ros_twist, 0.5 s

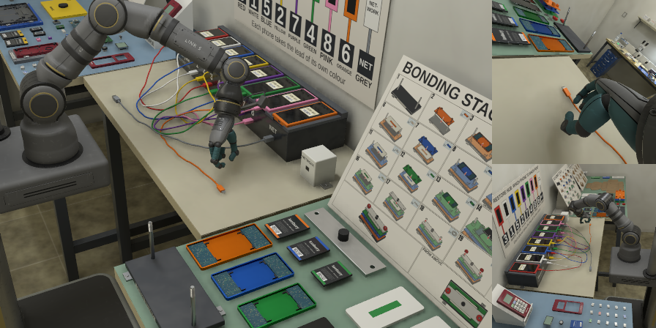R 397 -318 35, 14 -18 -97, -90 -43 -5, 11, tips 14 23 91, 14 56 91, 5 37 62. Base. Camera -144 -1395 802, 41 74 -54, 88 -47 2

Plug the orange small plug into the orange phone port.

twist: {linear: {x: -0.058, y: -0.036, z: -0.014}, angular: {x: 0.01, y: -0.01, z: -0.65}}
gripper: {position: 0.011}
thumb: {thumb_x: 0.000, thumb_y: 0.000, thumb_z: 0.000}
index: {index_x: 0.000, index_y: 0.000, index_z: 0.000}
middle: {middle_x: 0.000, middle_y: 0.000, middle_z: 0.000}
cmd_vel: {linear: {x: 0.000, y: 0.000}, angular: {z: 0.000}}
